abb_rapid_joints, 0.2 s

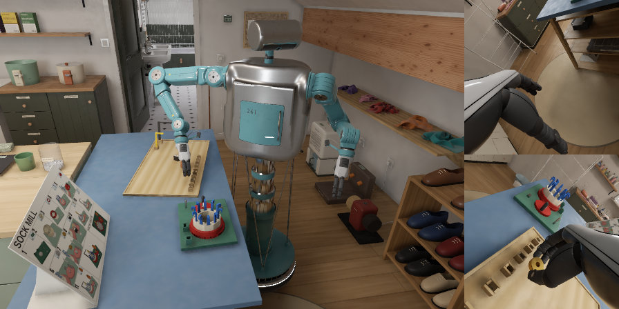R joints 15 89 -67 132 1 -26 65, 273 -309 62, 0 0 -100, 88 48 0, 22, tips 15 27 125, 24 63 126, 6 63 125. L joints -45 14 34 144 38 -73 -4, 192 365 90, -14 -3 -99, -99 -5 14, 96, tips 15 12 123, 21 -106 124, 4 -106 125. Torso joints 393. Base. Camera 1375 311 794, -84 -30 -45, -34 94 1
T_ROB_R: MoveAbsJ [14.6,88.6,-66.7,131.6,1.0,-25.9,64.9], vmax, fine, tool0;
T_ROB_R: g_MoveTo 21.7;
T_ROB_R: Set_thumb [15.3,26.5,124.5];
T_ROB_R: Set_index [24.1,63.5,125.5];
T_ROB_R: Set_middle [6.1,62.9,125.3];
T_ROB_L: MoveAbsJ [-45.1,14.1,34.3,143.7,38.4,-72.9,-4.3], vmax, fine, tool0;
T_ROB_L: g_MoveTo 96.0;
T_ROB_L: Set_thumb [15.1,12.0,123.1];
T_ROB_L: Set_index [21.2,-105.6,124.2];
T_ROB_L: Set_middle [4.1,-106.2,125.3];
Set_torso [392.6];
Set_base [0.0,0.0,0.0];

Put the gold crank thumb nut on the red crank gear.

T_ROB_R: MoveAbsJ [18.6,85.5,-66.8,135.9,19.5,-27.3,37.9], vmax, fine, tool0;
T_ROB_R: g_MoveTo 6.5;
T_ROB_R: Set_thumb [16.1,37.0,122.3];
T_ROB_R: Set_index [23.2,57.5,123.5];
T_ROB_R: Set_middle [5.8,57.2,123.3];
